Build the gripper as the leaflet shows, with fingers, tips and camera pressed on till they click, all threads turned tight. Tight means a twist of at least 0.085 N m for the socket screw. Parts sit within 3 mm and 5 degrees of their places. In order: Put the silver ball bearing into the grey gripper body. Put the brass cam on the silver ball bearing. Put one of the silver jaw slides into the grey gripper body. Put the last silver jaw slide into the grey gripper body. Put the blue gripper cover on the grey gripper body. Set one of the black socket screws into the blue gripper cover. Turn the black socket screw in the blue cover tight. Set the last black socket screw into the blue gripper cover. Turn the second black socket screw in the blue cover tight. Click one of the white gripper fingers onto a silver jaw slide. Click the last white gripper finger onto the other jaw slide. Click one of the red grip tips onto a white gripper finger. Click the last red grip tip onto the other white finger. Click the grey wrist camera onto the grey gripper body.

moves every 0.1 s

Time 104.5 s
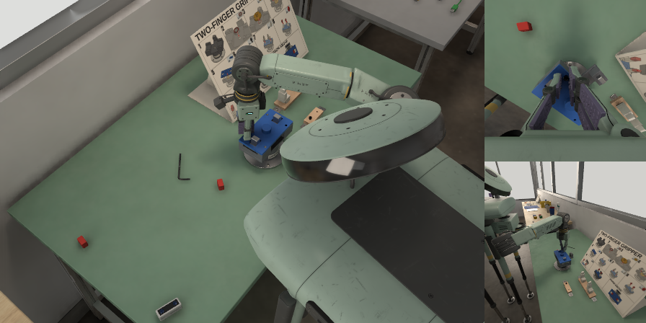C553 R502765475500600500487500599013e588715451

R502484501
R510480506500503500500
R519480514500507500507
R531487522500511500500
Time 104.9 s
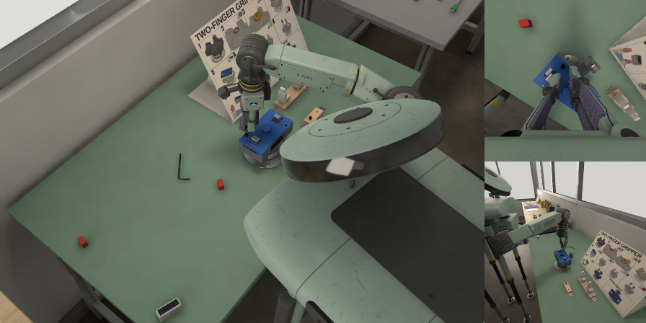C553 R506757478500600500491500600013e589713448

R539496527500515500500
R542501529500517500500
R543501530500518499500
R542502529500518499500
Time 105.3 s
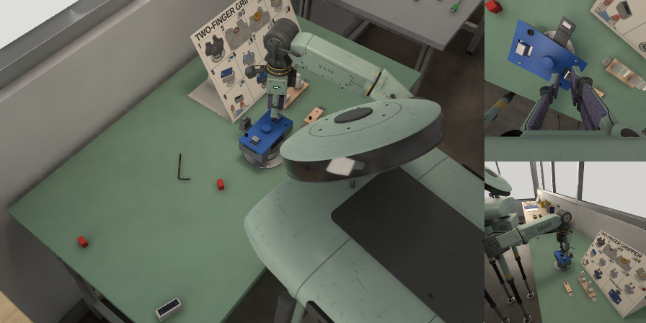C553 R524756490500600499516501599020e597715441

R541506529501519499500
R537518527501519500500
R532530523501518500500
R530537521500518499500
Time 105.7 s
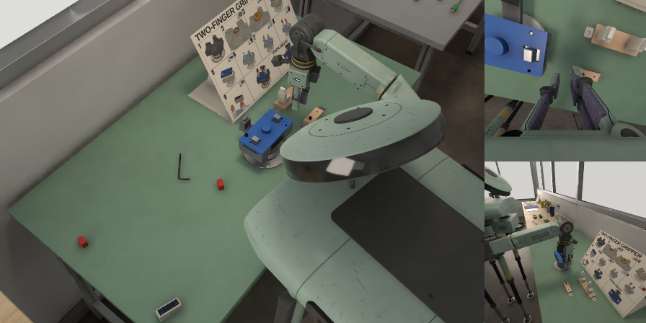C553 R540763502499600500543501590020e601719437

R527538518500516499500
R520534515501512500500
R515530511501508500500
R509524507501505499500
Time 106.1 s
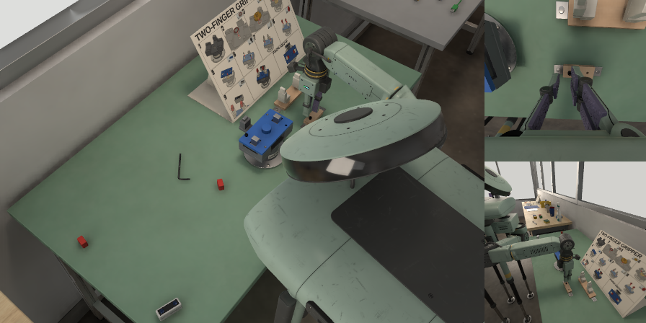C553 R550778509499600499559501581020e604726437

R504516503501503499500
R501508501
hold
R500500500
hold
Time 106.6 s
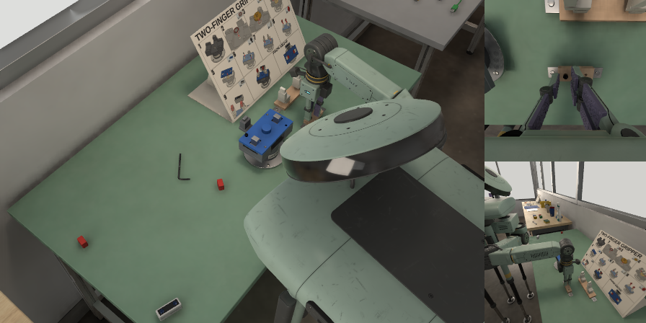C553 R551783510500600500561500579020e605728437

hold
R500503500
R500506499
R500506499
R499505500
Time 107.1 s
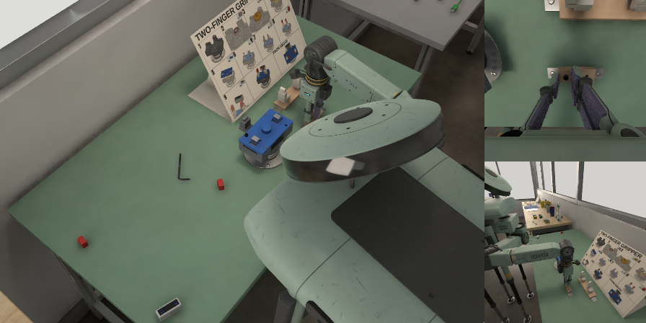C553 R551785509500600500561500579020e605729437

hold
R500501500
R501500499500500501480
hold
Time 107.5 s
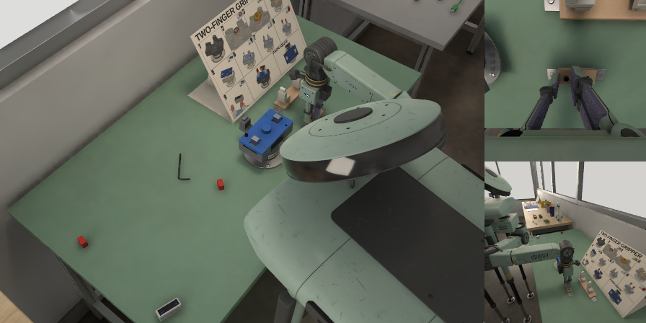C553 R551785509500600500561500579020e605729437

hold
hold
hold
hold
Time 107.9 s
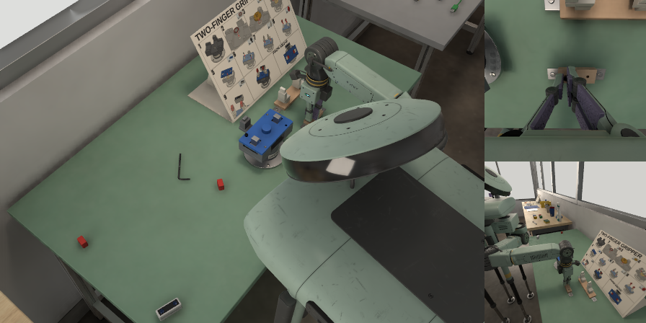C553 R551785509499600500561500579005e605729436

hold
hold
hold
hold
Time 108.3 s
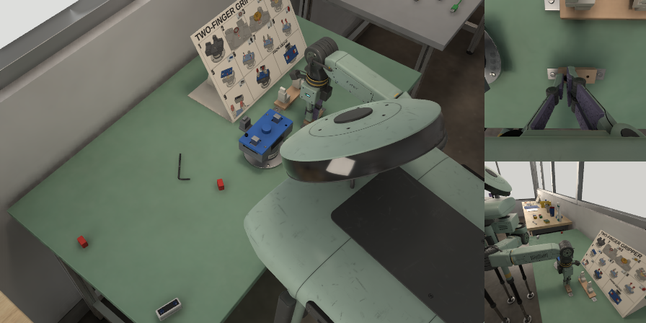C553 R551785509499600500561500579004e605729436

R499492500500501500500
R498482499500502500500
R495473494500507500500
R491468489500513499500
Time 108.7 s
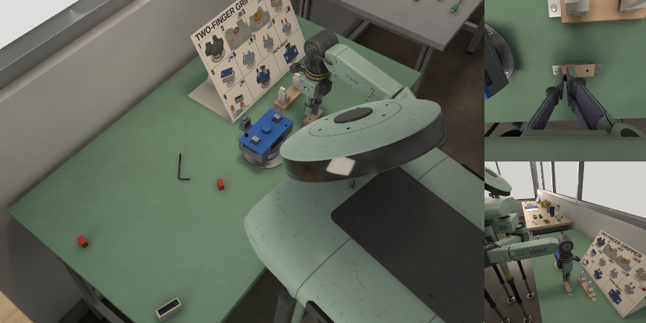C553 R550776507500600501568500574004e604725436

R485464483499519500500
R481462479499524500500
R479463476499527500500e496485496
R477465474499528500500e498496501
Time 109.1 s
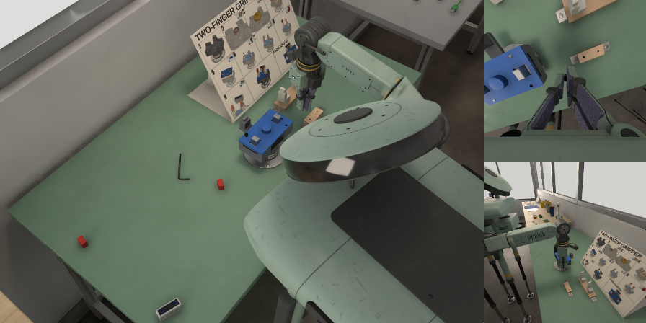C553 R541760498500600501590500544004e602716433

R475472471499527501500e498498502
R474482470499524500500e497496501
R478499475499518500500e499502503
R484514483499512500500e502508504
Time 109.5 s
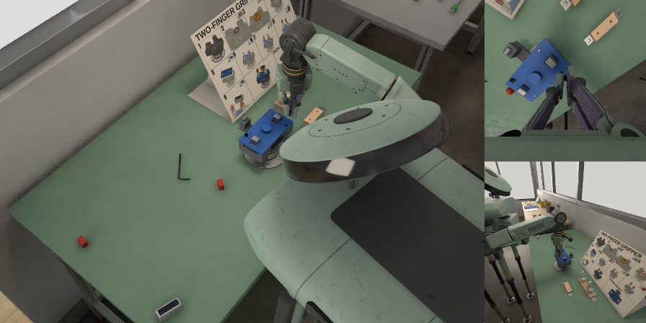C553 R532754487501600501599499516004e601715434

R492519492499507501500
R498516498
R500509500
hold
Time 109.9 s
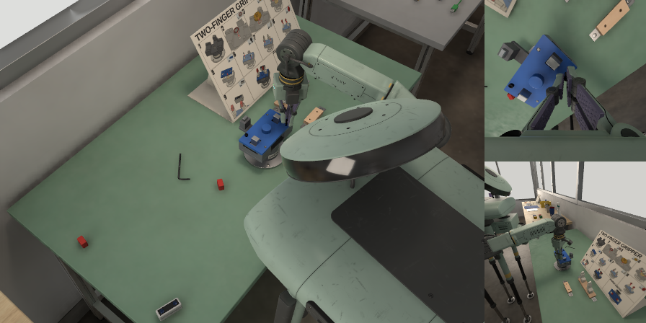C553 R530761485500600500600500509004e602718434

hold
R500500500
R499502500
R499504499
R499506499
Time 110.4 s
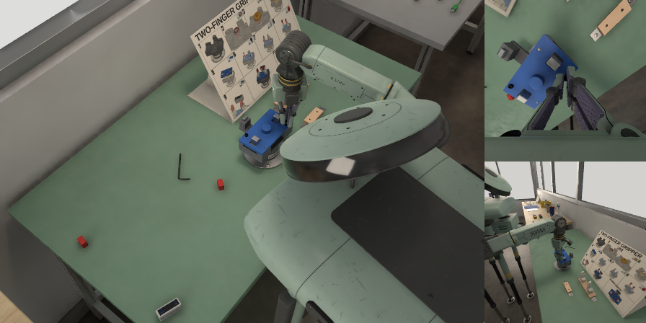C553 R529762485500600500600500509004e602718435

R500506500
R500500500
hold
hold
hold
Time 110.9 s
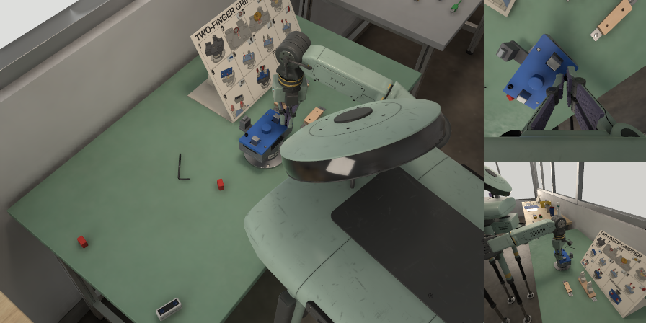C553 R529762485500600500600500509004e602718435

hold
hold
R500499500
R500498500500501500500
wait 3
R500501500
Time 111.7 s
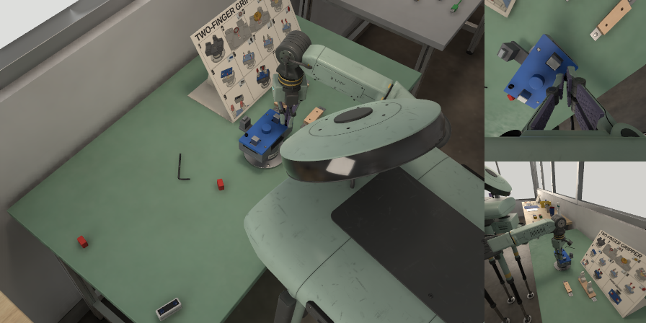C553 R529761485500600500600500509004e602718434

R500502500501501499500
R500503500
R500504500
R500506500
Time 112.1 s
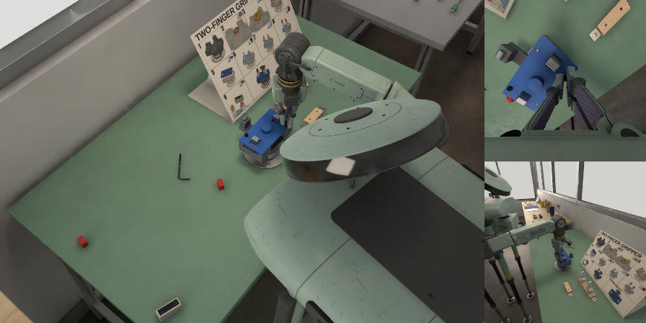C553 R529763485501600501600499508004e602718434

R500506500
R499504500
R500500500
R499500500
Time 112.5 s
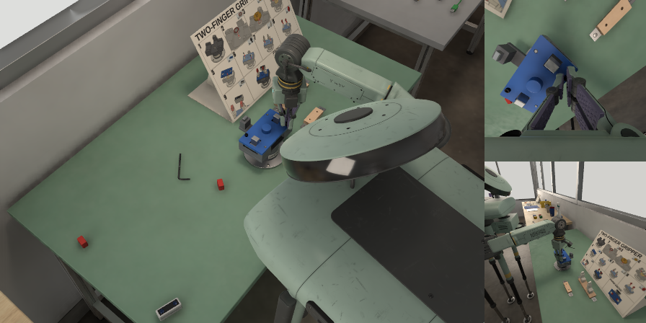C553 R530764485501600500600499508004e603718434

hold
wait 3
R499496499
R499492499
R499491499
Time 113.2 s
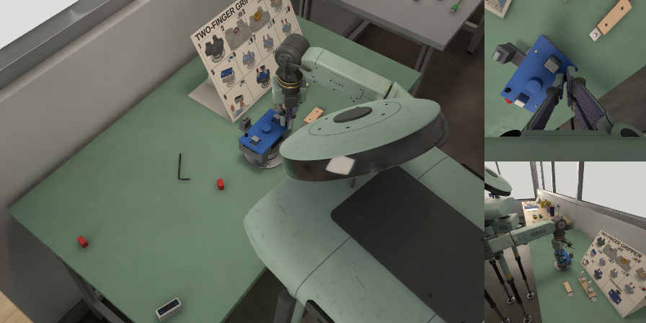C553 R530764485501600500600499508004e603718434

hold
hold
hold
hold
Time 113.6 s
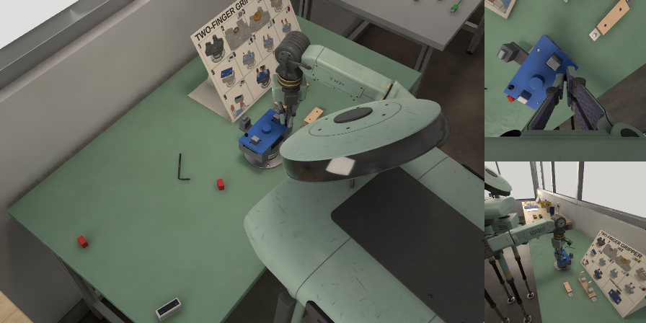C553 R529761485501600501600499508004e602717434

hold
hold
R499501501499500501500
R499503500
R500505500
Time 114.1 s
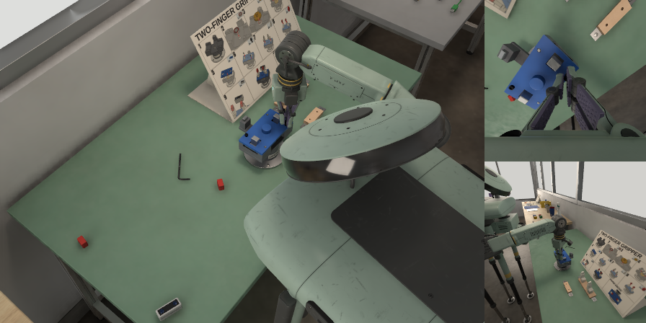C553 R529762485500600500600500508004e602718435

R500506500
R500500500
hold
hold
